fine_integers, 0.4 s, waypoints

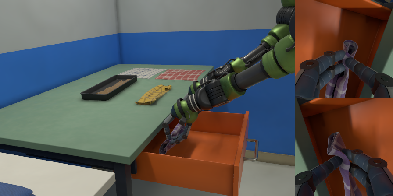R 417 -120 776, 42 -1 -91, -91 8 -42, 0, tips 0 -11 145, 12 3 146, -12 2 147. L 410 141 775, 42 1 -91, 90 9 42, 0, tips 0 11 145, 12 -6 147, -12 -4 146. Base. Camera 123 1031 1204, 37 -88 -28, -93 -37 -5
41711,-12028,77563,-18942,20625,-4249,0,0,-1096,14465,1151,300,14611,-1152,181,14676,41033,14146,77541,18821,20697,4184,0,0,1083,14500,1151,-555,14745,-1152,-365,14603,0,0,0

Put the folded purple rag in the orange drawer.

39998,-12020,70167,-19429,21161,-3448,0,0,43,13992,1152,-576,14196,-1152,-878,14160,39312,14098,70145,19292,21206,3485,0,0,-196,13902,1152,714,14142,-1152,549,14169,-2,-1,1
